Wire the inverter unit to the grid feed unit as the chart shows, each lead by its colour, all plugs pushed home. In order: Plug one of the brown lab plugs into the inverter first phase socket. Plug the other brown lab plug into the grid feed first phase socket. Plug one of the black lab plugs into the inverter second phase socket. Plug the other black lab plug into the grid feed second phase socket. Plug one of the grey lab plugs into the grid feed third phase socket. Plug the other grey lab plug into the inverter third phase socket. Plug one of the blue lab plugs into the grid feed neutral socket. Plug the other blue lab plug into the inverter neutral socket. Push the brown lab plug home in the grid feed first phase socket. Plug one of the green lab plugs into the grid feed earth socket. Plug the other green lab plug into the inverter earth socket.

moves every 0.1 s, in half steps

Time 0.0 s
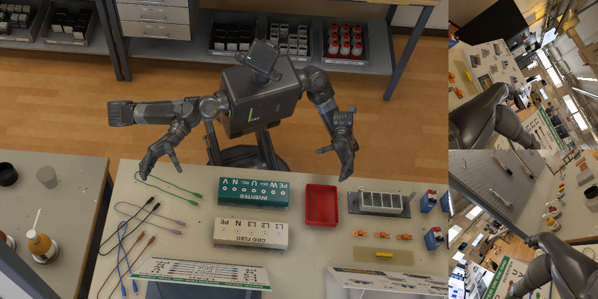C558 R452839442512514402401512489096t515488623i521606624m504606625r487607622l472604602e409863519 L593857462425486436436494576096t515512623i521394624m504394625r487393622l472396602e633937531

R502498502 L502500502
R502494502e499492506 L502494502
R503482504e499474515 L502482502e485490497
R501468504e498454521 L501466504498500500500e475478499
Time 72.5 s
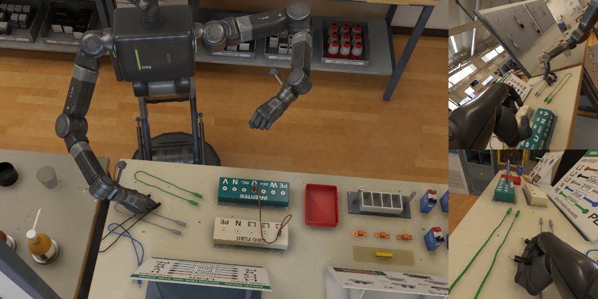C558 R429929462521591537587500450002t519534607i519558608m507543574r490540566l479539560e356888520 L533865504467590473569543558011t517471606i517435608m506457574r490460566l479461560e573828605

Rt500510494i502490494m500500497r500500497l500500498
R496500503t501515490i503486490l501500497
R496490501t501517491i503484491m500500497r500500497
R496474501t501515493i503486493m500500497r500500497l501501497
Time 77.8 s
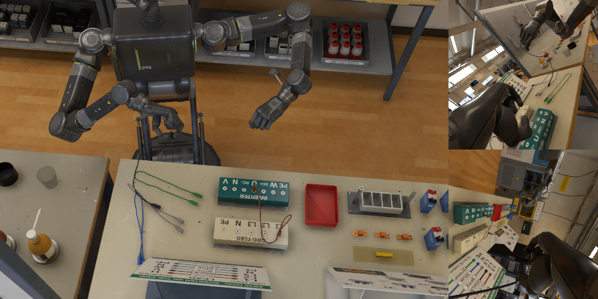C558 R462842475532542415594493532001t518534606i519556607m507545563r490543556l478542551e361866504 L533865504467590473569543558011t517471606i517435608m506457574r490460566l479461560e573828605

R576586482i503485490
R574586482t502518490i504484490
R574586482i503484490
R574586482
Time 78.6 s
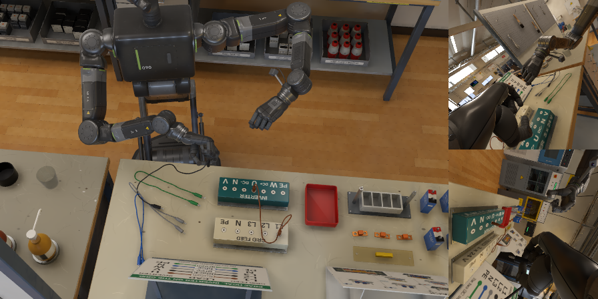C558 R492875468532542415594493532001t517535606i519556607m507545563r490543556l478542551e383883511 L533865504467590473569543558011t517471606i517435608m506457574r490460566l479461560e573828605

R568582483
R563580486
R543572490
R521564494
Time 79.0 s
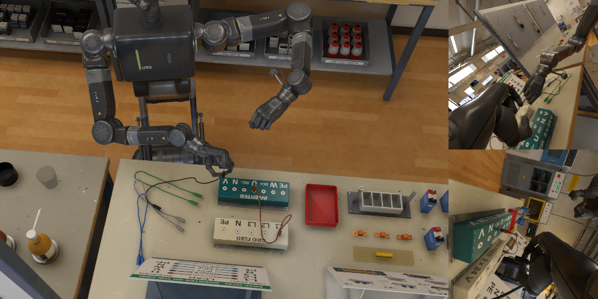C558 R504891466532541415594493532001t518535606i519556607m507545563r490543556l478542551e393888515 L533865504467590473569543558011t517471606i517435608m506457574r490460566l479461560e573828605

R504548497
R498532498t501513493i502487493
R498516500t500509496i501491496m500500499r500500499l500500499
Rt501508496i501492496
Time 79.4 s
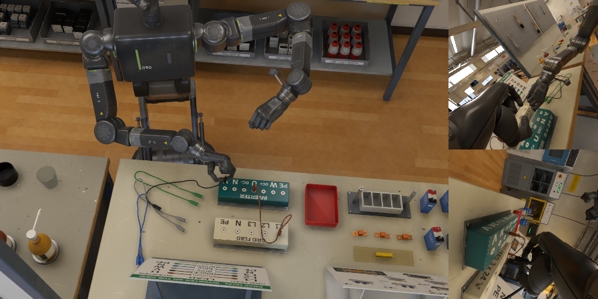C558 R505898465532541415594493532001t517535606i519556608m507545562r490543556l478542551e393891518 L532865504467590473569543558011t517471606i517435608m506457574r490460566l479461560e573828605

hold
hold
hold
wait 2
R496496499
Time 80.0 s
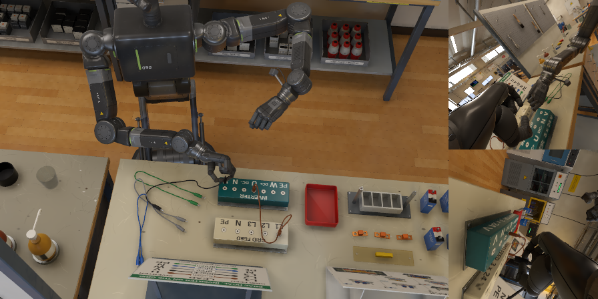C558 R505898466532541415594493532001t518534606i519556608m507545562r490543555l478542550e393891518 L533865504467590473569543558011t517471606i517435608m506457574r490460566l479461560e573828605

hold
hold
hold
R498508500
R498518500
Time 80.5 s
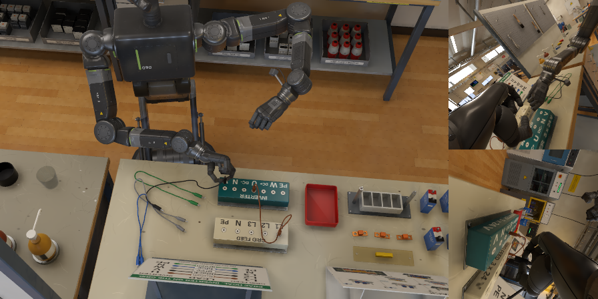C558 R505899465532541415594493532001t518534606i519556608m507545562r490543555l478542550e393891518 L533865504467590473569543558011t517471606i517435608m506457574r490460566l479461560e573828605

R498530502500500498500
R499534504
R499534504
R498526500
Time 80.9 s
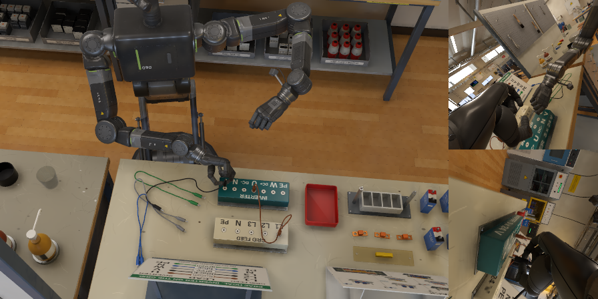C558 R505905466533541415594492532001t517534606i519556608m507545562r490543555l478542550e393893521 L533865504467590473569543558011t517471606i517435608m506457574r490460566l479461560e573828605

R498518500
R498512500
R498508500
R498504500
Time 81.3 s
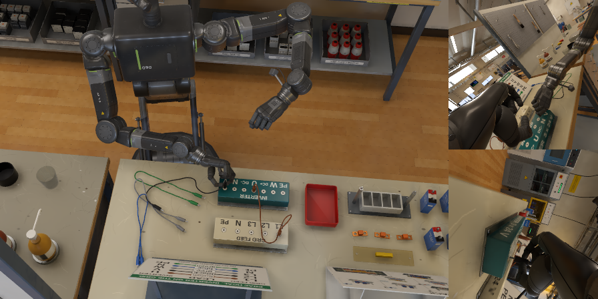C558 R505908466533541415594492532001t517534606i519556608m507545562r490543555l478542550e393894522 L533865504467590473569543558011t517471606i517435608m506457574r490460566l479461560e573828605

R498502500
hold
hold
R498506498t501511495i502489494m500500501r500500501l501500501
R498510498t502513493i503488492
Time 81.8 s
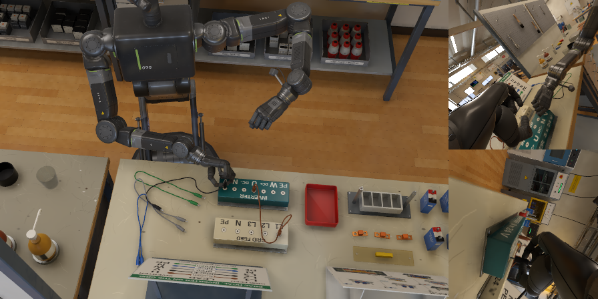C558 R505908466533541415594492532001t517534606i519556608m507545562r490543555l478542550e393895522 L533865504467590473569543558011t517471606i517435608m506457574r490460566l479461560e573828605

R496516499t502515492i503486491
R494520499t503516491i503485490
R493524497t503518490i503484490
R493524497
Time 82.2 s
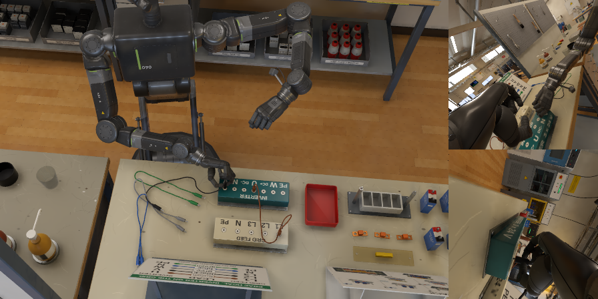C558 R505910466533540415594492533001t516535606i519556607m507545563r490543556l478542551e393895523 L533865504467590473569543558011t517471606i517435608m506457574r490460566l479461560e573828605

R491528496
R493528495i503483489
R493526495
hold
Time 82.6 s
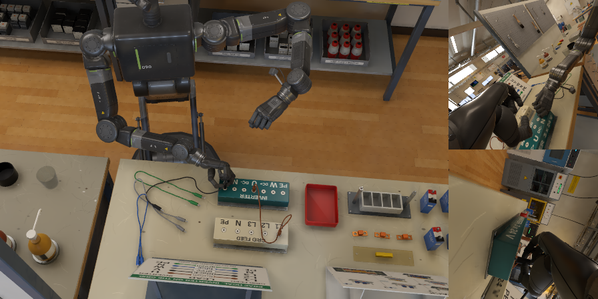C558 R505911466534540415594491533000t513536605i519556608m507545563r490543556l478542551e393896523 L532865504467590473569543558011t517471606i517435608m506457574r490460566l479461560e573828605

hold
R493516497
R495510497500502502500
R495504497
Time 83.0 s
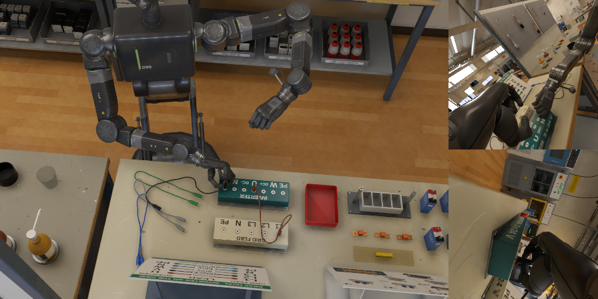C558 R505911466533540415594492533000t513536605i519556608m507545563r490543556l478542551e393896523 L533865504467590473569543558011t517471606i517435608m506457574r490460566l479461560e573828605

R498500498
R498500498
hold
hold
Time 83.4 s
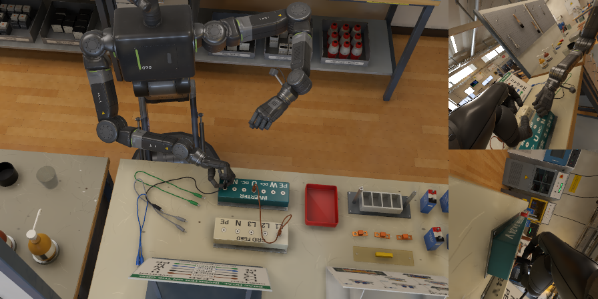C558 R505911466533540415594492532000t514535606i519556608m507545563r490543556l478542551e393896523 L533865504467590473569543558011t517471606i517435608m506457574r490460566l479461560e573829605

hold
Rt503509495i502491495
Rt499500500i500499500
Rt500499500i500501500
R498502498t500498500i499502500
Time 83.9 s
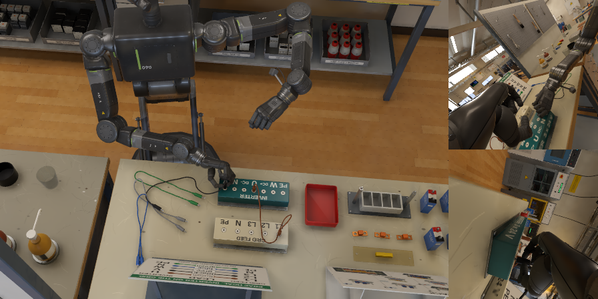C558 R505911466533540415594492532002t514534606i518558608m507545563r490543556l478542551e393896523 L533865504467590473569543558011t517471606i517435608m506457574r490460566l479461560e573828605

Rt501498500
Rt501497500i500502499
Rt501493501i499507499m500499504r500498503l500498502
Rt502493501i499507500m500498507r500499503l501497503
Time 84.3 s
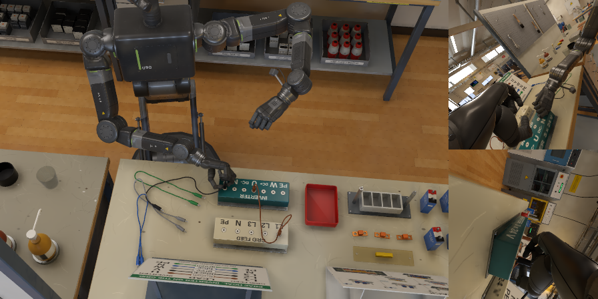C558 R505911466532541415594492532009t515529606i518563607m507544565r490542558l478541552e393896523 L533865504467590473569543558011t517471606i517435608m506457574r490460566l479461560e573828605

Rt502497500i499505500m500498507r500498507l500498505
Rt502501500m499500507
Rr500500504l500500502
Ri500499500m500500504r500500502l501500502
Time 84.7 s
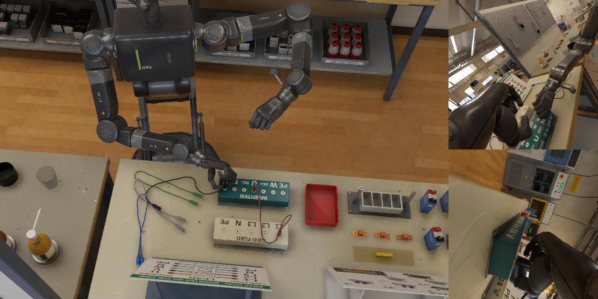C558 R505911466532540415594492532011t517528607i517566607m506544573r490541563l478539556e393896523 L533865504467590473569543558011t517471606i517435608m506457574r490460566l479461560e573828605

Rt501501500m500500502r500500502
R498496498498500502500
R498492498497500507500l500500502
R498488498496500511500r500499501e500478478
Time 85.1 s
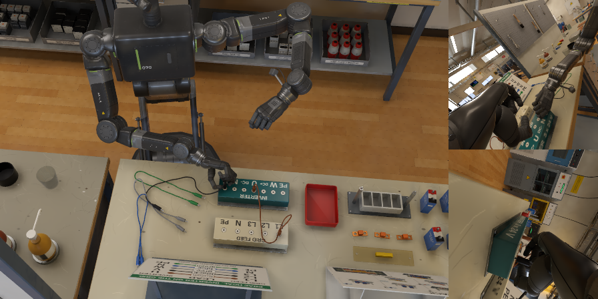C558 R505910465531540414595495532010t517529607i518565608m506543574r490541565l479539558e393895523 L533865504467590473569543558011t517471606i517435608m506457574r490460566l479461560e573828605

R498490498498500511500e500476478
R495492497498500509500e501482482
Re503492493
hold
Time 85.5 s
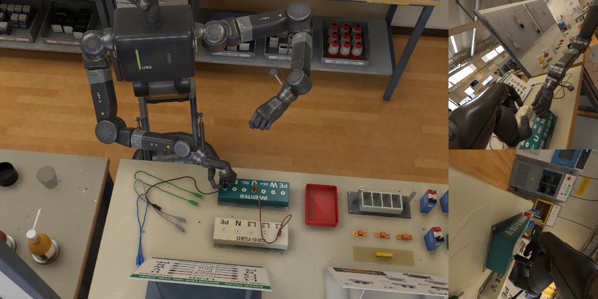C558 R505909465529540413595500532010t518529607i518565608m506543574r490540566l478539559e393892519 L533865504467590473569543558011t517471606i517435608m506457574r490460566l479461560e573828605

R498496500
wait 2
Rt500504500i501496500
Rt500505500i501495500
hold
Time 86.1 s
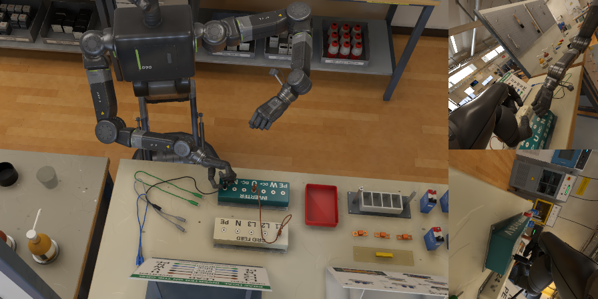C558 R505909465530540413595500532006t518532607i518562608m506543574r490540566l478539559e393892519 L533865504467590473569543558011t517471606i517435608m506457574r490460566l479461560e573828605

Ri500495500
Ri500495500
Rt500498500i499500500
Rt501503497i501496497m500500499r500500499
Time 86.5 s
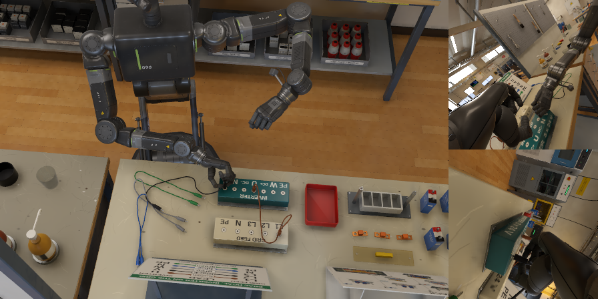C558 R505909465530540413595500532003t518533607i518559608m506543574r490540566l478539559e393892519 L533865504467590473569543558011t517471606i517435608m506457574r490460566l479461560e573828605

Rt501510494i502490494m500500497r500500497l501501498
Rt502516491i503485490
Rm500500497r500500497l501501497
Rt502516492i503485491m500500497r500500497
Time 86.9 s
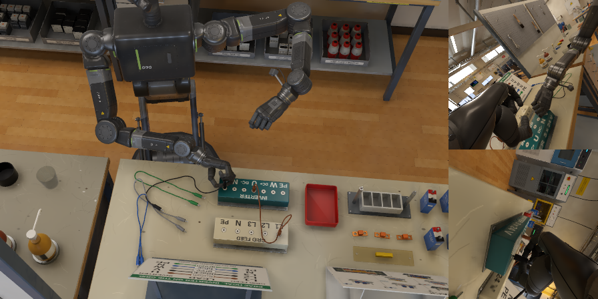C558 R505909465530540413595500532000t518535605i520557606m506544571r490540563l479540557e393892519 L533865504467590473569543558011t517471606i517435608m506457574r490460566l479461560e573828605

Ri502485492m500500497l500500498
Rm500500497r500500497l500500498
Rm500500497l500500498
Ri503484491m500500497r500501497l500501498
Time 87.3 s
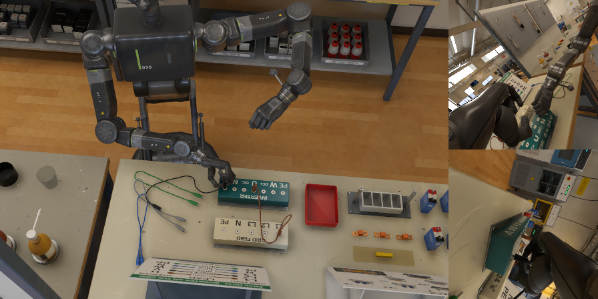C558 R505909465530540413595500532000t518536605i519557607m506544567r490540560l479540554e393892519 L533865504467590473569543558011t517471606i517435608m506457574r490460566l479461560e573828605

hold
Ri503484490m500500497r500501498l500501498
hold
hold
R498504500m500501499r500501499l500501499
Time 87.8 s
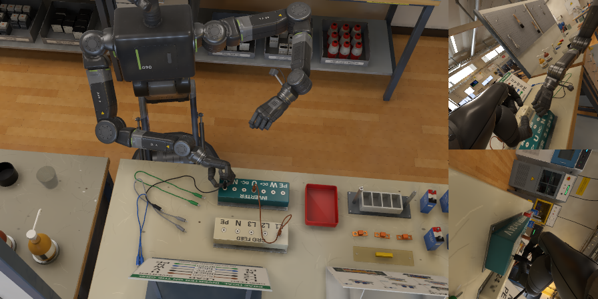C558 R505909465530540413595500532000t518536605i519557608m506544563r490541557l478541552e393892519 L533865504467590473569543558011t517471606i517435608m506457574r490460566l479461560e573828605

R498508498
R496514499
R493518497m500501500r499501499
R493522497
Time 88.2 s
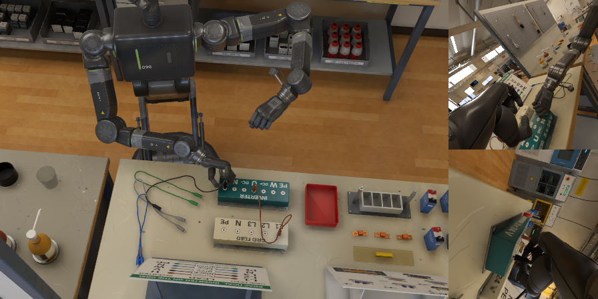C558 R505909465530540413594499533000t517536605i519557607m506545563r490542556l478542551e393892520 L532865504467590473569543558011t517471606i517435608m506457574r490460566l479461560e573828605

R491526496
R491528496
R491528496
R493528495501502504500
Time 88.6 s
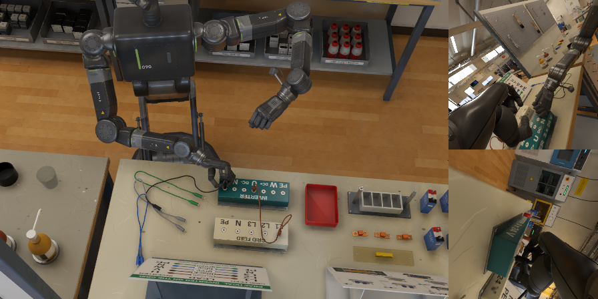C558 R505911465530540414595499533000t516536605i519557607m506545563r490542556l478542551e393892520 L532865504467590473569543558011t517471606i517435608m506457574r490460566l479461560e573828605

hold
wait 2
R493514497
R495508497
R495504497
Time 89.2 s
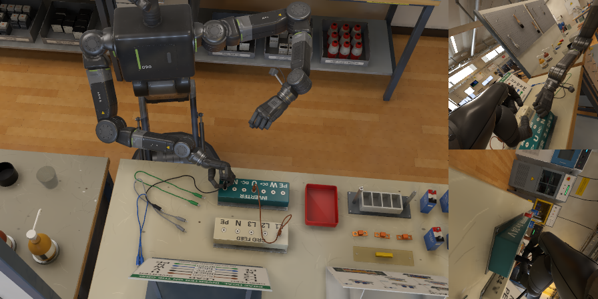C558 R505911465530540413595500532000t516536605i519557607m506545563r490542556l478542551e394893520 L533865504467590473569543558011t517471606i517435608m506457574r490460566l479461560e573828605

R498500498
R498500498
hold
hold
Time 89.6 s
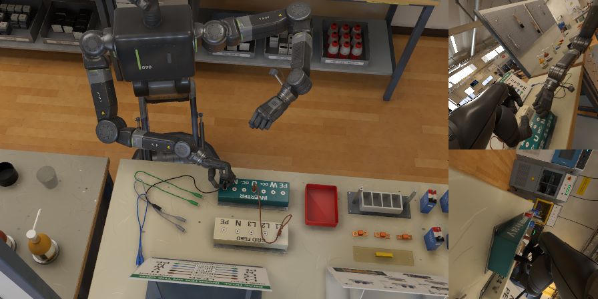C558 R505911465529541413595500532000t517536605i519557607m506545563r490542556l478542551e394892520 L533865504467590473569543558011t517471606i517435608m506457574r490460566l479461560e573828605

Rt501508496i501492496
Rt499500500i500499500
Rt500499500i500501500
Rt500498500
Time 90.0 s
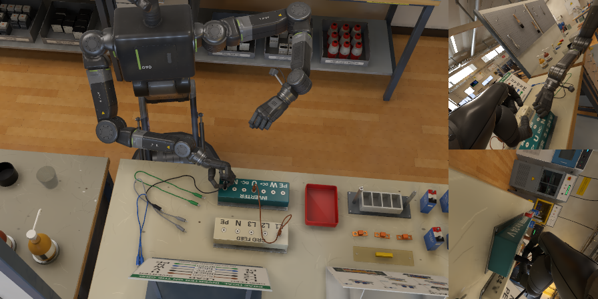C558 R505911465529541413595500532002t516535605i519559608m506545563r490542556l478542551e394892520 L533865504467590473569543558011t517471606i517435608m506457574r490460566l479461560e573828605

Rt501498500i500501499
Rt501497501i500502499
Rt501494502i499506500m500499504r500500503l501498502
Rt500495501i498507500m500498507r500499504l500499503
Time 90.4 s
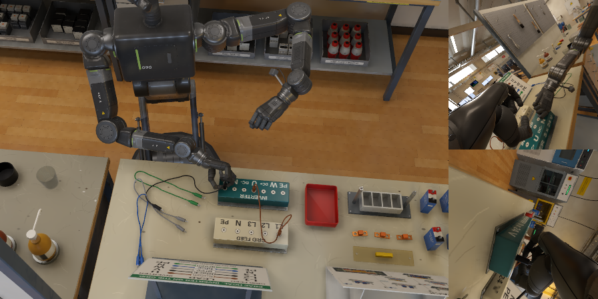C558 R505911465529541413595500532007t517531606i519561607m506545563r490542557l478542552e394892520 L533865504467590473569543558011t517471606i517435608m506457574r490460566l479461560e573828605

Rt500498500i499504500m500498507r501497504l501498505
Rm500500507r500499505l500499503
Rm500500505
Rr500500504l500500502
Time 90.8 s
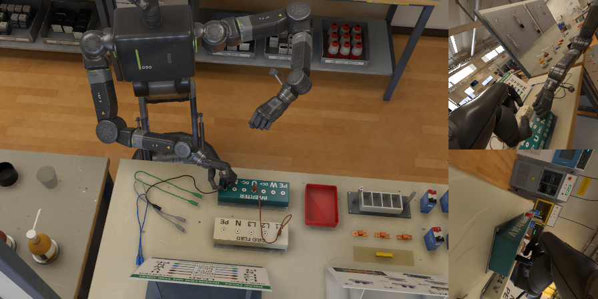C558 R505911465529540413595500532010t517529606i518566607m506543572r490540562l478540556e394892520 L533865504467590473569543558011t517471606i517435608m506457574r490460566l479461560e573828605

R496496503r500500502
R496494509m500500501r500500502
R491486518r500500502l500500501
R489474527
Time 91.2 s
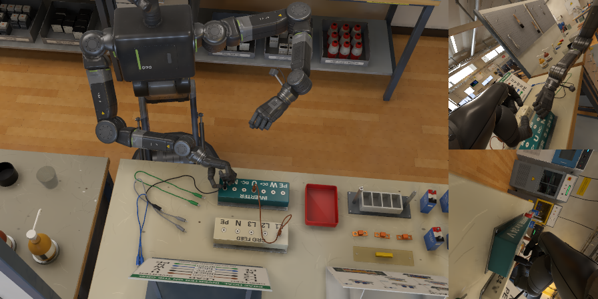C558 R504910466529540413595500532010t517529606i518566607m506543574r490540565l478540558e393893520 L533865504467590473569543558011t517471606i517435608m506457574r490460566l479461560e573828605

R487452529l501500501
R487428527
R479420518503506495500
R462432505506512489500l500499501
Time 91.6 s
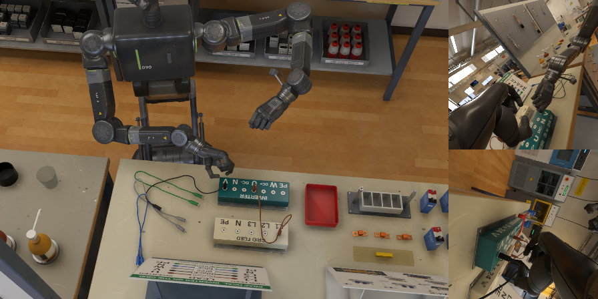C558 R502898471529540413595499531010t517529606i518566607m506543574r490540566l479540559e390892519 L533865504467590473569543558011t517471606i517435608m506457574r490460566l479461560e573828605

R444458492511520484500
R429480481514524479500
R420494476518528476500
R416500475518530474500
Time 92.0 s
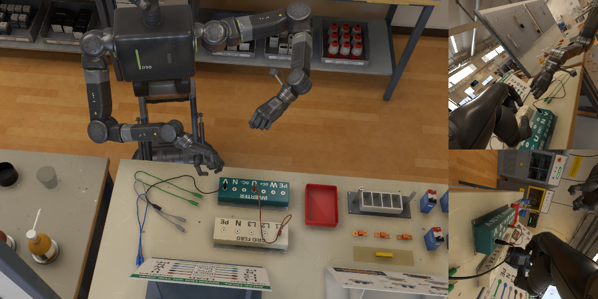C558 R490893469522545414597485517010t517529606i518566607m506543574r490540566l478539559e384897523 L533865504467590473569543558011t517471606i517435608m506457574r490460566l479461560e573828605

R416498475518530474500
R418500477516530475500
R418500477516530475500
R417502479516530475500
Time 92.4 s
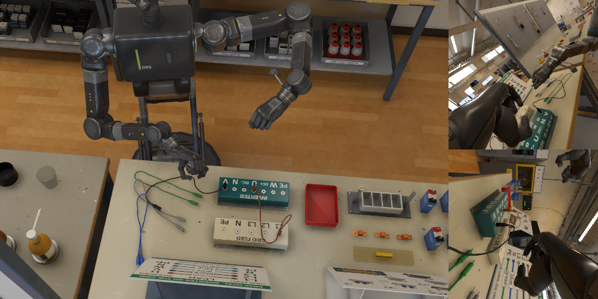C558 R474894464513553416595468495010t517529606i518566607m506543574r490540566l478539559e378904533 L533865504467590473569543558011t517471606i517435608m506457574r490460566l479461560e573828605

R417500479516530475500
R417500481518530474500
R415500482518530474500e473512530
R417500481516530475500e470508524
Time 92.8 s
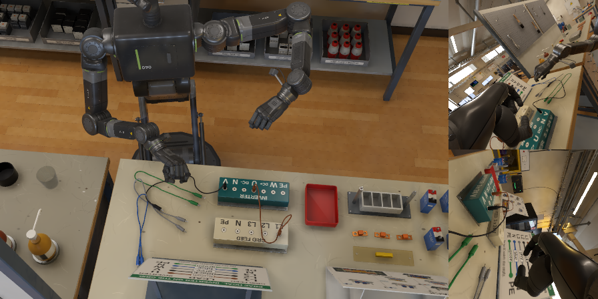C558 R458894460507561421585455473010t517529606i518566607m506543574r490540566l478539559e373908541 L533865504467590473569543558011t517471606i517435608m506457574r490460566l479461560e573828605

R415502483516530475500e475510527
R416504485518530474500
R417502489518530474500
R417502489516530477500
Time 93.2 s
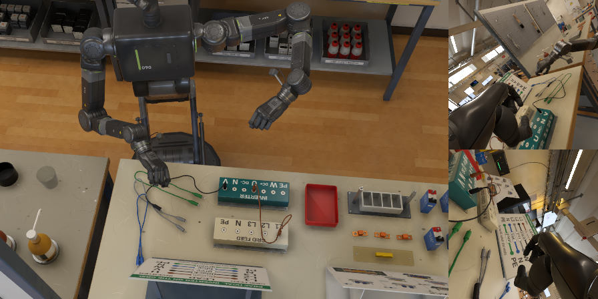C558 R442895457503569427569446452010t517529606i518566607m506543574r490540566l478539559e369910547 L532865504467590473569543558011t517471606i517435608m506457574r490460566l479461560e573828605

R415504492516530477500
R415504492516530477500
R413506494518530474500
R414506496518530474500
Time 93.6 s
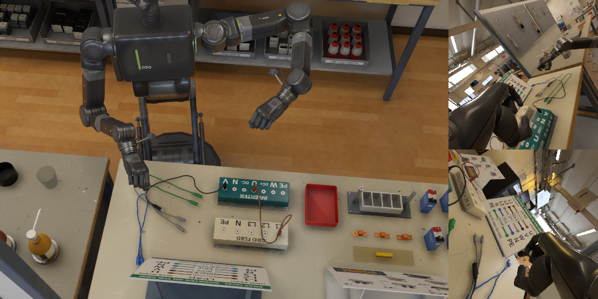C558 R426896456501576435549443434010t517529606i518566607m506543574r490540566l478539559e368912553 L533865504467590473569543558011t517471606i517435608m506457574r490460566l479461560e573828605

R414506498518530474500
R414506500518530474500
R415506502516528475500
R415508504516528477500
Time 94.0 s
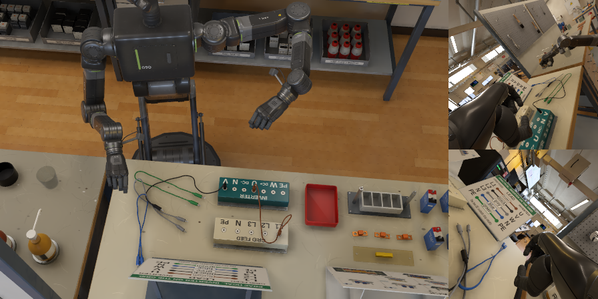C558 R410898456504583444525445420010t517529606i518566607m506543574r490540566l478539559e367913558 L533865504467590473569543558011t517471606i517435608m506457574r490460566l479461560e573828605

R425506502514526479500
R441506501511520484500
R464502501508512490500
R482502499
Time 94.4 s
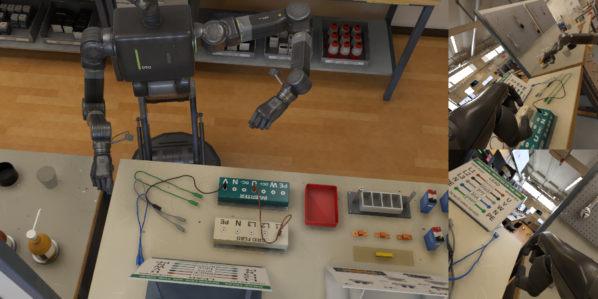C558 R399899457506586450508450414010t517529606i518566607m506543574r490540566l478539559e366914561 L532865504467590473569543558011t517471606i517435608m506457574r490460566l479461560e573828605

hold
R498500498
hold
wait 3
R500502498
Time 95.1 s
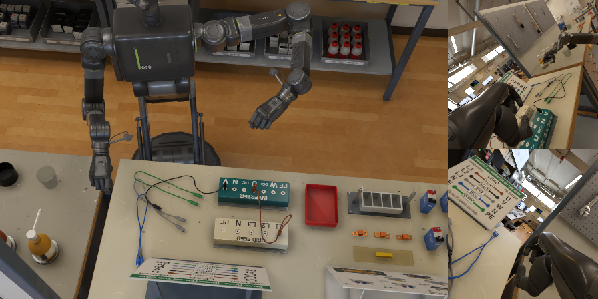C558 R398899457506587451507450413010t517529606i518566607m506543574r490540566l478539559e366914560 L533865504467590473569543558011t517471606i517435608m506457574r490460566l479461560e573828605

hold
hold
hold
hold
B501505502
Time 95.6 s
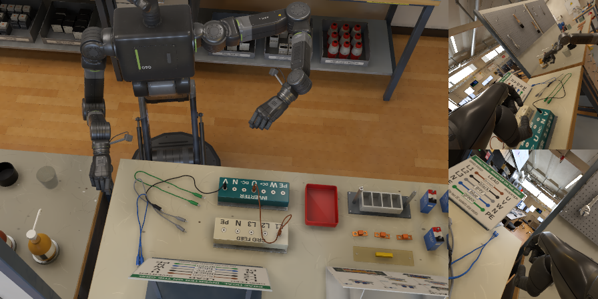C558 R398900457506587451507450413010t517529606i518566607m506543574r490540566l478539559e366914560 L533865504467590473569543558011t517471606i517435608m506457574r490460566l479461560e573828605

B501513504
B502524507
B503533510
B505541513
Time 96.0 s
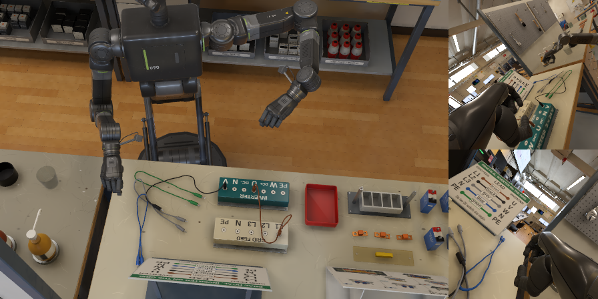C558 R412900456507587451509450414010t517529606i518566607m506543574r490540566l478539559e376914559 L544865506468591472568542560011t517471606i517435608m506457574r490460566l479461560e581828607

B505548516
B505554517
B505558518
B506561519
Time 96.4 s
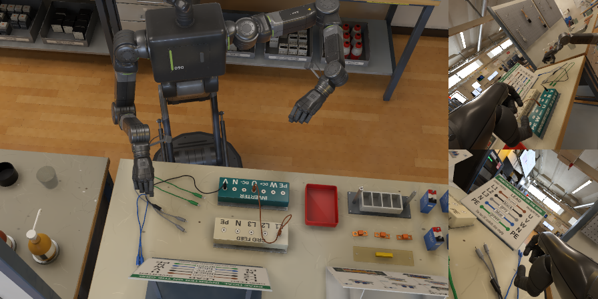C558 R441900455509587451514450414010t517529606i518566607m506543574r490540566l478539559e398914556 L571865511469590470565543563011t517471606i517435608m506457574r490460566l479461560e601828614

B506562520
B506561520
B505558519
R494500499500500498500 B505554518
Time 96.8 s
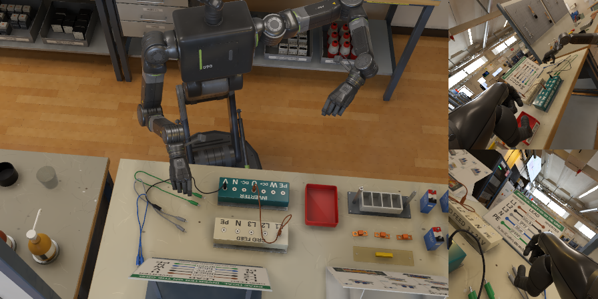C558 R474900455512587452519450415010t517529606i518566607m506543574r490540566l478539559e426914554 L601865519471590469561543567011t517471606i517435608m506457574r490460566l479461560e625828624

B504547515
B504541513
B503533510
B503524508
